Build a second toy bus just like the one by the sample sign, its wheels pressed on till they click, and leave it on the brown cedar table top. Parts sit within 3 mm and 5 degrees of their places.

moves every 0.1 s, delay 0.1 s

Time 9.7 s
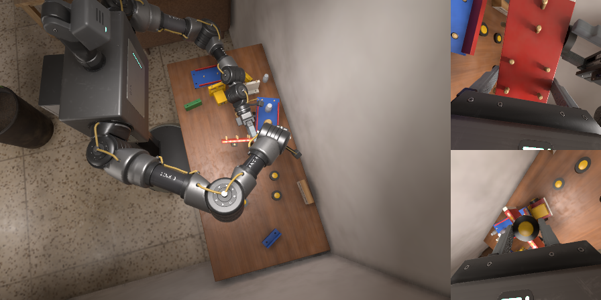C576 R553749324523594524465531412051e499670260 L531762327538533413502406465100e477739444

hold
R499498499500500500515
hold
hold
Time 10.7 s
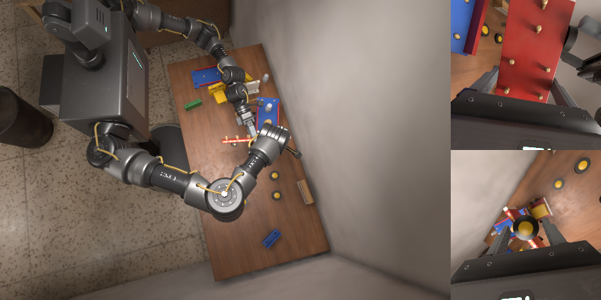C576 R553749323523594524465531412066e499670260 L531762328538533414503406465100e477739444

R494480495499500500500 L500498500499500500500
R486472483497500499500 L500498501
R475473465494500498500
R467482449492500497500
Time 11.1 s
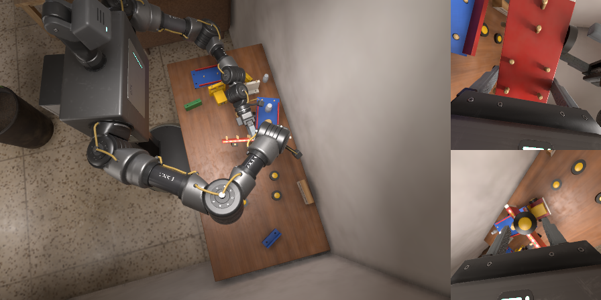C576 R550741319524595522465529411066e495663255 L532762328538533413503406466100e477739444

R462495439490499497500
R461511437489498497500
R463524440488498497500e473507460
R467538448489498497500e479515469
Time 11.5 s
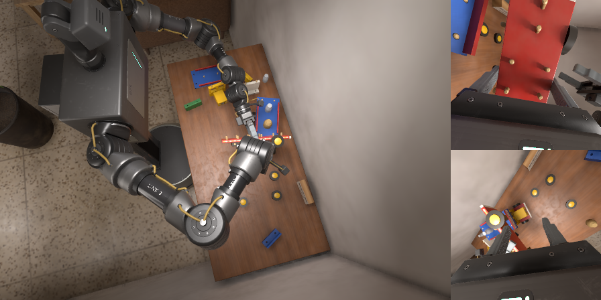C576 R536741297528595510468519407066e485662238 L531762328538533413503406466100e477739444

R473550458489497497500
R479560466490497497500
R483565472492497497500
R485568476493497498504
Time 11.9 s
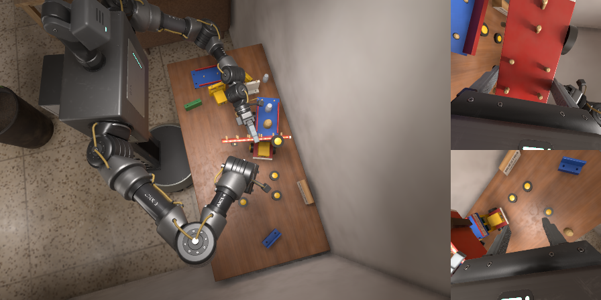C576 R527760281533595498472508404066e481674231 L531762328538533413503406466100e477740444

R487569479494496498500e497542494
R488569481495495498500e497539495
R488569482497495498500
R489569482498496498500
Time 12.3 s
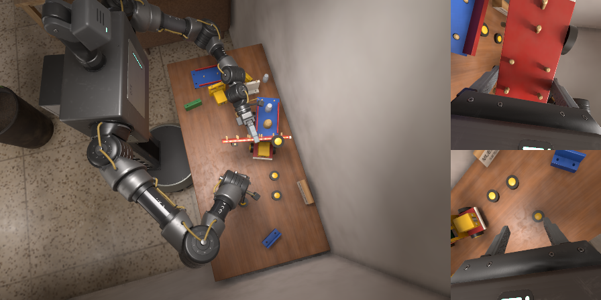C576 R522787273535593493477501403070e480690229 L531762328538533413503406466100e477740444

R491567483499497498500
R495558486500497499500e489540499
R500544491500498499500e491532500
R503527496
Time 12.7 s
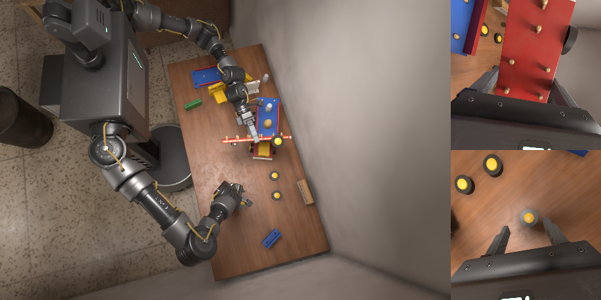C576 R519812267536593493481499402070e476705228 L532762328538533413503406466100e477739444

R503513500
hold
hold
hold
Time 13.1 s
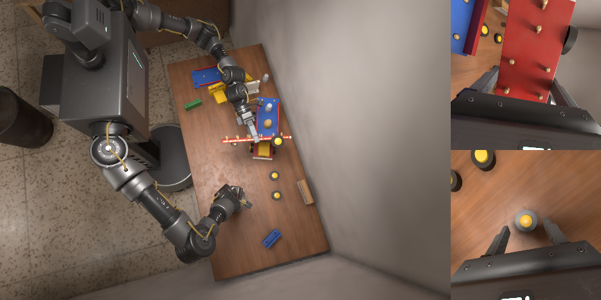C576 R520817266537593493482500402070e476707228 L531762328538533413503406466100e477739444

hold
hold
R503509499
R506518498
R507522498
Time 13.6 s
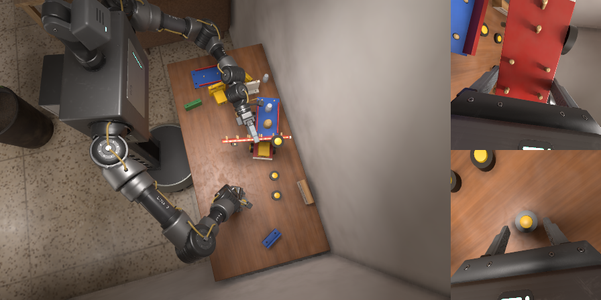C576 R521820266537593493482500402070e476709229 L531762328538533413503406466100e477739444

R507517499500499500460
R504510500500499500460 L500499500
R502504500500500499460
R500500500500500500460
